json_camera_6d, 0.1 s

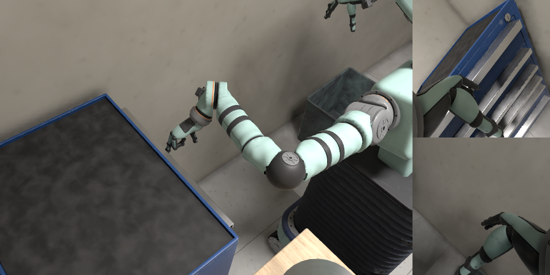R 424 -366 1240, -2 67 74, -64 -58 50, 81, tips 13 -10 103, 18 89 104, 3 90 105. L -75 26 1159, -6 63 77, 85 -37 37, 58, tips 13 9 104, 12 -87 104, 5 -36 62. Camera 1824, 7 -63 -77
{"right": {"position": [0.424, -0.366, 1.240], "rotation": [-0.764, 0.465, -0.447, -0.644, -0.576, 0.503], "gripper": 0.081, "thumb": [0.013, -0.010, 0.103], "index": [0.018, 0.089, 0.104], "middle": [0.003, 0.090, 0.105]}, "left": {"position": [-0.075, 0.026, 1.159], "rotation": [-0.523, -0.680, 0.514, 0.850, -0.372, 0.372], "gripper": 0.058, "thumb": [0.013, 0.009, 0.104], "index": [0.012, -0.087, 0.104], "middle": [0.005, -0.036, 0.062]}}

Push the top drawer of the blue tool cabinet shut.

{"right": {"position": [0.423, -0.365, 1.240], "rotation": [-0.764, 0.466, -0.446, -0.644, -0.575, 0.504], "gripper": 0.081, "thumb": [0.013, -0.010, 0.103], "index": [0.018, 0.089, 0.104], "middle": [0.003, 0.090, 0.105]}, "left": {"position": [-0.080, 0.030, 1.157], "rotation": [-0.524, -0.680, 0.512, 0.849, -0.373, 0.374], "gripper": 0.059, "thumb": [0.013, 0.009, 0.104], "index": [0.013, -0.091, 0.103], "middle": [0.005, -0.036, 0.062]}}
